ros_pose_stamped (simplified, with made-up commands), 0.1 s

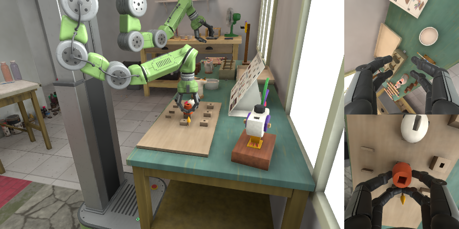R 387 48 60, -1 0 -100, 97 25 -1, 35, tips 18 -24 146, 18 27 146, -18 4 140, -18 -5 140. L 387 626 320, 49 30 -82, -70 -43 -57, 40, tips 18 28 146, 18 -28 147, -18 -28 146, -18 28 146. Base. Camera 611 -918 490, -27 87 -41, 96 28 -4
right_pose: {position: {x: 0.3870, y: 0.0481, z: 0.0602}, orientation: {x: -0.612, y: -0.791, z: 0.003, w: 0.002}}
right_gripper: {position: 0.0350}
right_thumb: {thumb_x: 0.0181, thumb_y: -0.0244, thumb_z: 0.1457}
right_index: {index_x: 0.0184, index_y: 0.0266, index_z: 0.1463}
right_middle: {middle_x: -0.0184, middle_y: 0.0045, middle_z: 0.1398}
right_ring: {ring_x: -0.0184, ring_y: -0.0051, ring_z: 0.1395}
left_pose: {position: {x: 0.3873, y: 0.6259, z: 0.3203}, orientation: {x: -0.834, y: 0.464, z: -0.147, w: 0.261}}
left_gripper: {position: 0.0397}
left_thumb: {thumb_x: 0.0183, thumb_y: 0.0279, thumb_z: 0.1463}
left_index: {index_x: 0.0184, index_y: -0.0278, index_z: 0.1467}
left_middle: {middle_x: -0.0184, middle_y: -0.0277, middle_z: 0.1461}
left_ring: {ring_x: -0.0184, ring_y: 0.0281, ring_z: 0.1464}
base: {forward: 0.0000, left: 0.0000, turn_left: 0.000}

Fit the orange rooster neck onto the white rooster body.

right_pose: {position: {x: 0.3936, y: 0.0428, z: 0.0856}, orientation: {x: -0.615, y: -0.788, z: 0.003, w: 0.002}}
right_gripper: {position: 0.0205}
right_thumb: {thumb_x: 0.0182, thumb_y: 0.0130, thumb_z: 0.1268}
right_index: {index_x: 0.0184, index_y: -0.0255, index_z: 0.1153}
right_middle: {middle_x: -0.0184, middle_y: -0.0218, middle_z: 0.1224}
right_ring: {ring_x: -0.0184, ring_y: 0.0211, ring_z: 0.1223}
left_pose: {position: {x: 0.3874, y: 0.6259, z: 0.3204}, orientation: {x: -0.834, y: 0.464, z: -0.146, w: 0.261}}
left_gripper: {position: 0.0401}
left_thumb: {thumb_x: 0.0183, thumb_y: 0.0280, thumb_z: 0.1463}
left_index: {index_x: 0.0184, index_y: -0.0284, index_z: 0.1466}
left_middle: {middle_x: -0.0184, middle_y: -0.0278, middle_z: 0.1461}
left_ring: {ring_x: -0.0184, ring_y: 0.0282, ring_z: 0.1464}
base: {forward: 0.0000, left: 0.0001, turn_left: 0.000}
